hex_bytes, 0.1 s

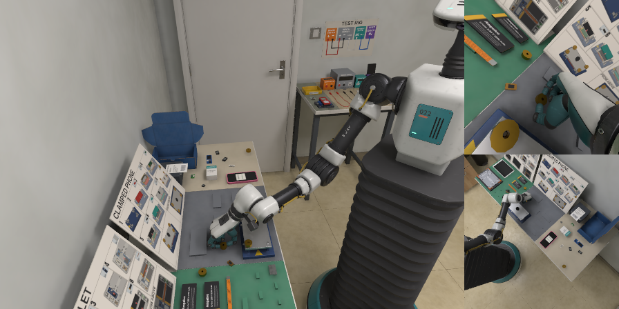R -69 837 688, 0 100 0, -97 0 -24, 11, tips 18 28 107, 18 65 108, 7 44 66, -10 40 59, -21 40 53. Base. Camera 839, -2 54 84, 100 4 0

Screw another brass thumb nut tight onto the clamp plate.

7FD7E57498088007E4FFF8008008008008008008008007ED8008008007FA80A7F3800800800
